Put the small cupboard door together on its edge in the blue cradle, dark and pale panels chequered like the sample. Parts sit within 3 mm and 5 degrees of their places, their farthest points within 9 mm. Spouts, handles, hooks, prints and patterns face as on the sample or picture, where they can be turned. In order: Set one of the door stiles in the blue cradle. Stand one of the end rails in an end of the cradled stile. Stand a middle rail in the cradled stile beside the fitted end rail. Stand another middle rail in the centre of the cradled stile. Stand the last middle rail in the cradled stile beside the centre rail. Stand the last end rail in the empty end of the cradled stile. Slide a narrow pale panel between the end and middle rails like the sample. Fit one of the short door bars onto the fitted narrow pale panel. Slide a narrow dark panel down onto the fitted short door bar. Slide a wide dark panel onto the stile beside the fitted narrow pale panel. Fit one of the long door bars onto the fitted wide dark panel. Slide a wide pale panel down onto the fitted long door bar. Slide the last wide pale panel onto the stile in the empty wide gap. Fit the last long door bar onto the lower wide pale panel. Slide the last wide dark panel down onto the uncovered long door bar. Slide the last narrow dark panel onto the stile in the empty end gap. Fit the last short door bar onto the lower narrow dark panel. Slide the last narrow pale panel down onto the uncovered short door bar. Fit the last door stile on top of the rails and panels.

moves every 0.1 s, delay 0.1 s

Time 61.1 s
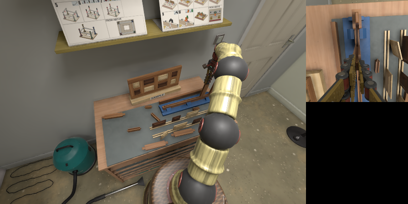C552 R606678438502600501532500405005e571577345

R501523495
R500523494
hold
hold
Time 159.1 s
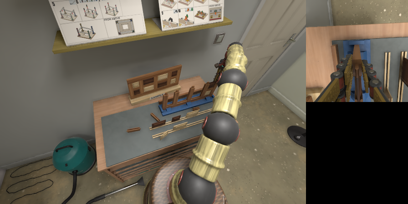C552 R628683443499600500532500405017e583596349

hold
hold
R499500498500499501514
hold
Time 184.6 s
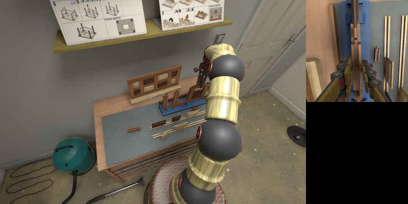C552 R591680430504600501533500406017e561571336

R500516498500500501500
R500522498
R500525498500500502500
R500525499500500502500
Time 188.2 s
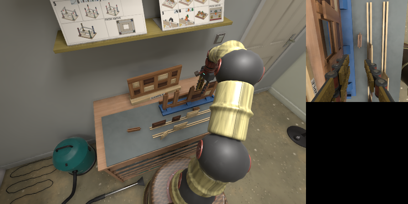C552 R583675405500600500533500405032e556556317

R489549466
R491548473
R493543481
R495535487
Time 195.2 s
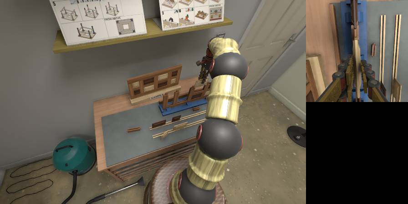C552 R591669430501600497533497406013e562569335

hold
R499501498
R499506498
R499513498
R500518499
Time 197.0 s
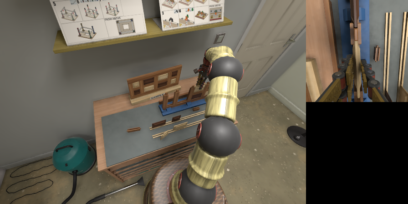C552 R591685431501600497533497406013e563575339

hold
hold
hold
hold
hold
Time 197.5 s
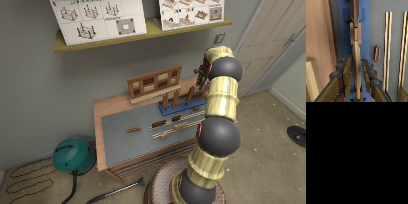C552 R591685430501600497533497406024e563575339

hold
hold
R500495499
R500491499
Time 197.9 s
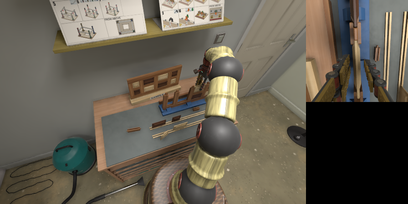C552 R591685430501600497533497406029e563575338

R499482498
R497472495
R494464490
R490461483
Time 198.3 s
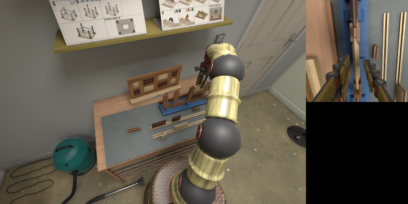C552 R590677429501600497533497406029e562572336

R484466473
R479475464
R474488456500500500500
R471501452
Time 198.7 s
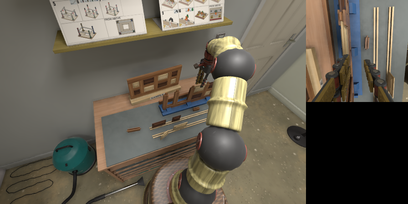C552 R584666418501600498533498406029e558560326

R469513448500500501500
R468520448
R469525448
R470528449500500500500
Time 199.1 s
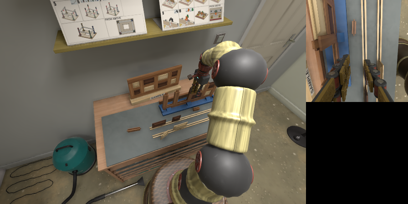C552 R571672398501600499533499405029e551551310

R470530451
R471532452
R473535456500500501500
R476537460
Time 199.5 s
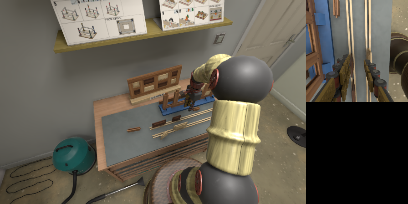C552 R560685378501600499533499405029e546549300

R480535467
R485531475
R490523483
R494516489
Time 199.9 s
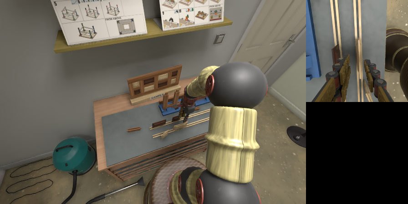C552 R552700366501600500532499405029e544551298

R498508495
hold
R500499499
hold
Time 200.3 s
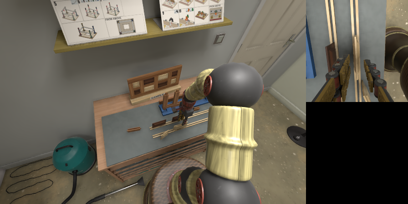C552 R551703364501600499532499405029e544552299

R500498499501500500500
Re500507495
hold
R500499499
hold
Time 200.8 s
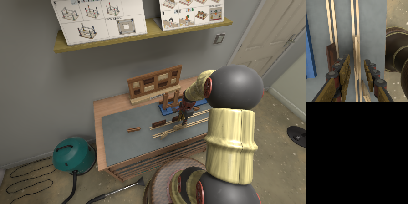C552 R551703364501600500532500405029e544553298

hold
hold
R501499500
hold
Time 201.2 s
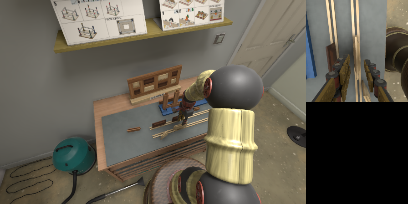C552 R551703364501600500532500405029e544553298

hold
hold
R500503499
R500508499
R500516499
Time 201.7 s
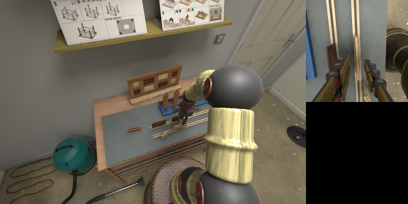C552 R551704364501600500532500405029e544553299

R500521499
R500524498
R500523499
R500517499
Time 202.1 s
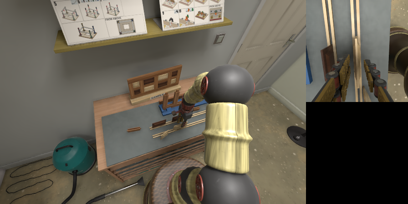C552 R551712364501600500532499405029e544557304

R500511498
R500504499
R500501499
hold
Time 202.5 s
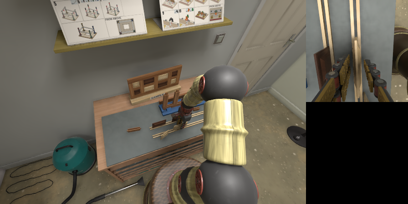C552 R551718364501600500532500405029e545561308

hold
R500498499500500500478
hold
hold
hold
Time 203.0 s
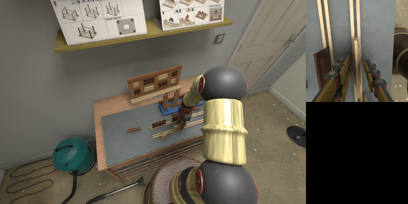C552 R551718364501600500532500405028e545561308

hold
hold
hold
hold
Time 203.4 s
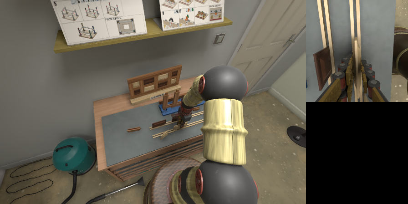C552 R551718364501600500532500405014e545561308

hold
R500497499
R500495500
R500490501
R501484504
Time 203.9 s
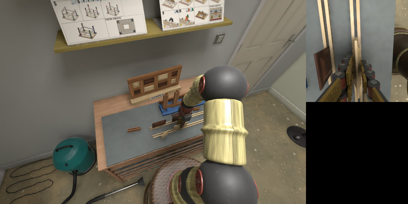C552 R551718364501600500532500405013e545560308

R502475510
R503468516
R504459525
R506454531
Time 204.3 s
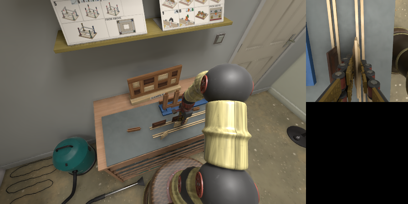C552 R552709368501600500532500405013e545557305

R507451537
R507452540
R507452543
R508452543
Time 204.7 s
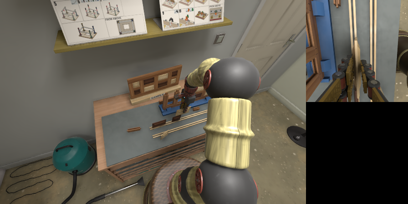C552 R555690383500600500532500405013e545552304

R508453544
R508455544
R507459543
R507465541
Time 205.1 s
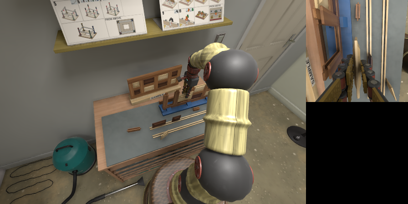C552 R558671402500600500533499405013e546551311

R506473535
R505480527
R503488517
R501494509
